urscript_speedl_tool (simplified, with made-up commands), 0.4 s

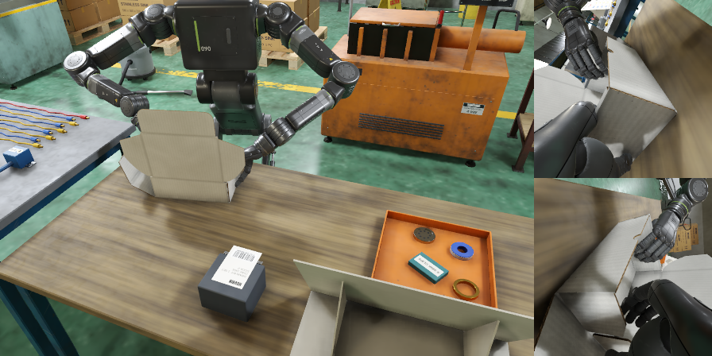R -368 717 1071, -10 82 -56, 98 0 -18, 44, tips 15 17 124, 21 77 125, 4 74 125, -13 75 122, -29 77 110. L -130 755 1025, -26 88 -41, 96 22 -16, 4, tips 12 -41 123, 21 -59 126, 4 -62 125, -13 -64 122, -28 -67 110. Base. Camera 778, -2 59 81, 100 4 0

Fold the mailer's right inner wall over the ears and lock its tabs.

right: speedl(in_tool([-0.054, -0.053, -0.122, -0.09, 0.66, 0.08]), a=5)
right: rq_move(111)
right: set_thumb([0.000, 0.000, 0.000])
right: set_index([0.000, 0.000, 0.000])
right: set_middle([0.000, 0.004, 0.000])
right: set_ring([0.000, 0.000, 0.000])
right: set_little([0.005, 0.007, -0.001])
left: speedl(in_tool([0.000, 0.000, 0.000, 0.00, 0.00, 0.00]), a=5)
left: rq_move(255)
left: set_thumb([0.000, 0.000, 0.000])
left: set_index([0.000, 0.000, 0.000])
left: set_middle([0.000, 0.000, 0.000])
left: set_ring([0.000, 0.000, 0.000])
left: set_little([0.000, 0.000, 0.000])
set_base([0.000, 0.000, 0.000])
